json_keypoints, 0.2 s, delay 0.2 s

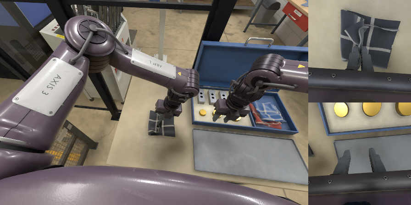R 422 -256 132, 0 0 -100, 0 -100 0, 38. L 431 4 70, -2 25 -97, 6 -97 -25, 6. Base. Head 7 56. Camera 127 7 648, 56 7 -83, 12 -99 0
{"right": {"points": [421.3, -255.9, 251.7, 421.7, -226.7, 131.7, 421.6, -285.1, 131.7]}, "left": {"points": [433.1, -25.2, 186.2, 432.1, -7.9, 66.8, 430.4, 16.8, 73.1]}, "base": [0.0, 0.0, 0.000], "head": [0.121, 0.969]}

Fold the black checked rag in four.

{"right": {"points": [421.3, -256.6, 251.5, 421.6, -227.4, 131.5, 421.5, -285.8, 131.5]}, "left": {"points": [435.4, -61.0, 157.7, 433.7, -35.6, 39.6, 432.0, -10.1, 48.2]}, "base": [0.0, 0.1, 0.000]}
